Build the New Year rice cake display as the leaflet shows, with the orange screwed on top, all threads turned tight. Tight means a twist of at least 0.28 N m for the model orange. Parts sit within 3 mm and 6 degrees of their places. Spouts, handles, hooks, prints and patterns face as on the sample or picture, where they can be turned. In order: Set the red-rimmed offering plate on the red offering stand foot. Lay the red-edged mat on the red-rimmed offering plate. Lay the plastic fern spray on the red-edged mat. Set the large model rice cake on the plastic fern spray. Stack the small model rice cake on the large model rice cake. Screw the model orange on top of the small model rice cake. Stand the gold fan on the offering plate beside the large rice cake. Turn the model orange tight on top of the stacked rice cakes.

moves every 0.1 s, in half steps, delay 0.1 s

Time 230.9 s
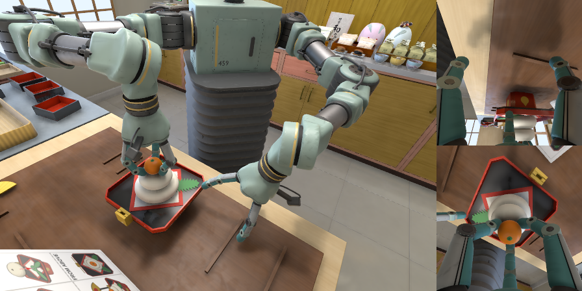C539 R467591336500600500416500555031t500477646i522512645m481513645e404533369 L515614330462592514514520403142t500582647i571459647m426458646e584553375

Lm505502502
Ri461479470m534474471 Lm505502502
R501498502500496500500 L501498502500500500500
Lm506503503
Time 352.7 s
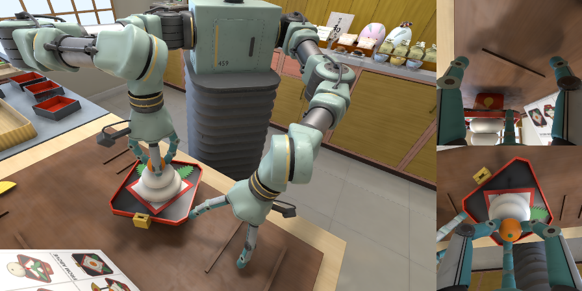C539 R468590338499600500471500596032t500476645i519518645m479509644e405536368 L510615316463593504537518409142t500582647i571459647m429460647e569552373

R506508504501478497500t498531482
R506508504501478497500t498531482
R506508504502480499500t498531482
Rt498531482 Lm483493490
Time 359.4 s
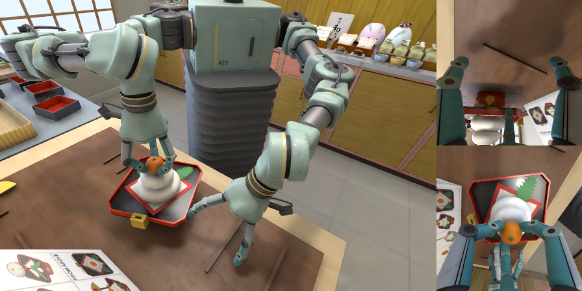C539 R466589337500600499573501569032t500481644i517518644m472506645e404541369 L508614316462593503538519409142t500582647i571459647m433461648e569552373

Ri468470472m546487470 Lm492495497
Lm492495496
Lm491494496
Ri466472471m544485470 Lm491494495
R503512503503490501500 L494500505m490493495
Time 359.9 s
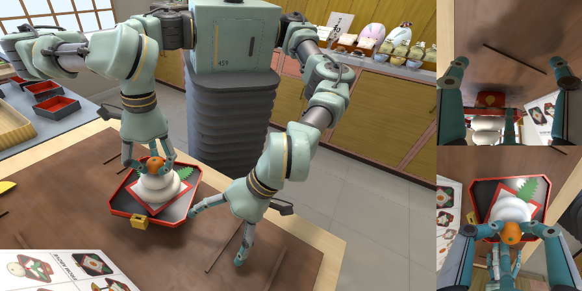C539 R466589337500600499571501570032t500481644i517518644m472505645e404541369 L508615316462593503538519409142t500582647i571459647m432462648e569552373

R503512503503482501500
R505514502503476501500 Lm490492494
R505512502501476502500 Lm489492494
L492498506m489491494
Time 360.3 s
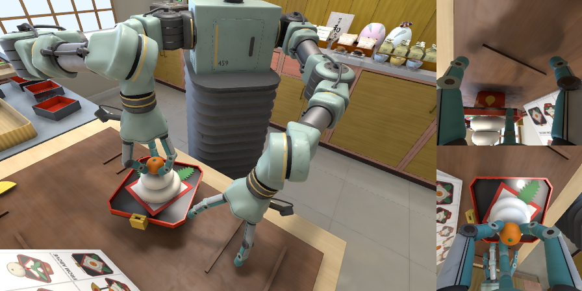C539 R466590337500600499565501576033t500482644i514520644m470503644e404541369 L508615316462593503538519409142t500582647i571459647m431462648e569552373

R505512502 Lm489490494
R505512502503494501500 Lm489489493
Lm489489493
Lm488488492
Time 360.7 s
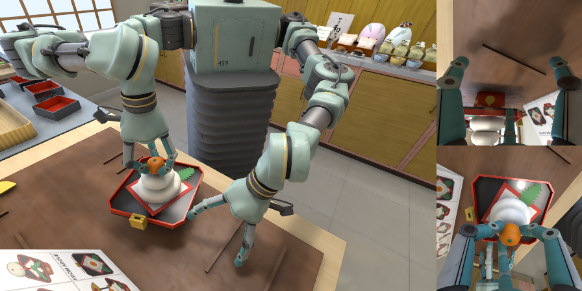C539 R466590337500600499561501579033t500482644i512521643m469501644e404541369 L508615316462593503538519410142t500582647i571459647m431462648e568552373

hold
R505510502t500515492i483485489m526491489 L494498507m488487492
R505506502t500499500i500499500m501500500 L497498503m488487492
R505500502t500498500i501500500m499501500 L503498501m488486491
R504496500t500497500i503500500m499502500 L506498499
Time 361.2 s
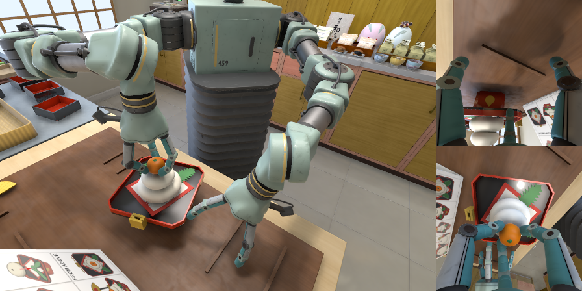C539 R466590337500600499561501579035t500481644i512522643m468500644e404541369 L508615316463593503539519410142t500582647i571459647m430461647e568552373

R503492503t500497500i503500500m497503500 L506496499m489488492
Rt500490501i508501501m495508501 L505494502m491492494
Rt500478502i518506502m491516502 L504494505m494495496
Rt500471501i528505502m485519502 Lm498498499
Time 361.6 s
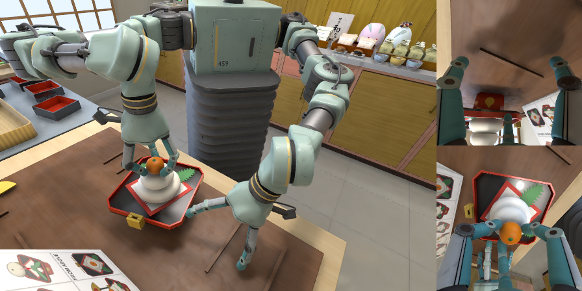C539 R466590336500600500560500580043t500475645i517523644m466503644e404540369 L509615314463593504538519409142t500582647i571459647m422451642e568552373

R503496503500506500500t500479501i523503502m489517502 Lm506506504
R505498502500516500500m495510500 Lm509509506
R505498502500526500500i506499500m500506500 Lm508508505
R506498504500534500500 Lm505505503
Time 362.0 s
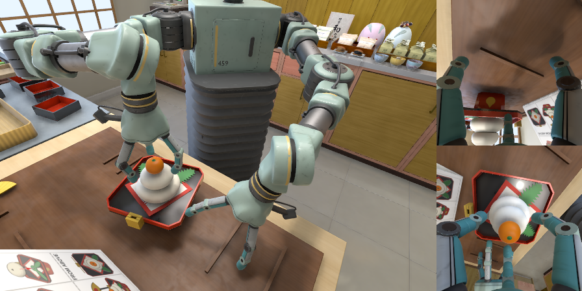C539 R466589337500600500562500578087t500448646i543527647m454524647e405540369 L509615315463593504537519409142t500582647i571459647m424454643e568552373

R506498504500538500500
R506498504500540500500
R506498504500538500500
R506496504500532500500
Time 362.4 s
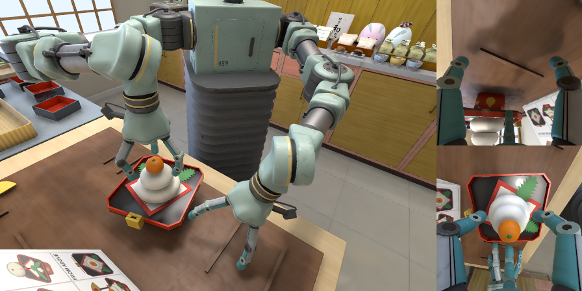C539 R467589337500600500577500564089t500448647i546526647m455526647e405541368 L509615315463593504538519409142t500582647i571459647m429459646e568552373

R505498502500522500500
R503502503
R502508504
R502512504
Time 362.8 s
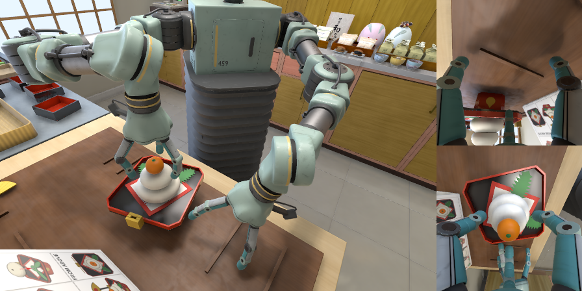C539 R468590337500600500585500552089t500448647i546526647m455526647e406542368 L510615315463593504538519409142t500582647i571459647m429459646e568552373

R501516502
R501518502
R501520502
R502520504
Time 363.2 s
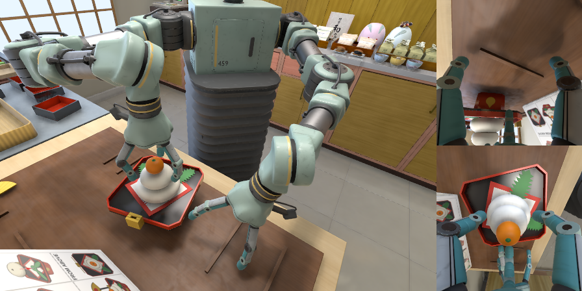C539 R468592337500600500586500552089t500448647i546526647m455526647e406544368 L509615315463593504538519409142t500582647i571459647m429459646e568552373

R502518504
R502514504
R501508502
hold
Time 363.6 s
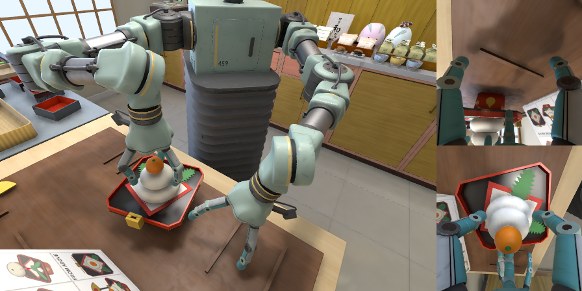C539 R467596337500600500586500552089t500448647i546526647m455526647e405546368 L509615315463593504538519409142t500582647i571459647m429459646e568552373

hold
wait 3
L503496505
L503496507
hold
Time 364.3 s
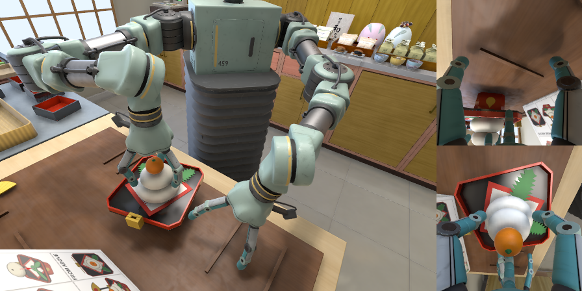C539 R467597337500600500586500552089t500448647i546526647m455526647e405546368 L509615315463593504538519409142t500582647i571459647m429459646e568552373

hold
hold
Rt500504500i496498500m503498500
R501496502t500505500m504498500
Rt500505500i496498500m504498500
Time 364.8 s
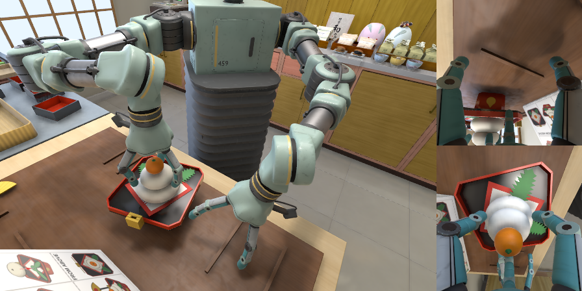C539 R467597337500600500586500552086t500450647i544525647m456526647e405546368 L510615315463593504538519409142t500582647i571459647m429459646e569552373

Rt500505500i496497500m504498500
R501498502t500505500i496497500m504497500
Rt500505500i496497500m504497500
Rt500501500i496498500m504497500
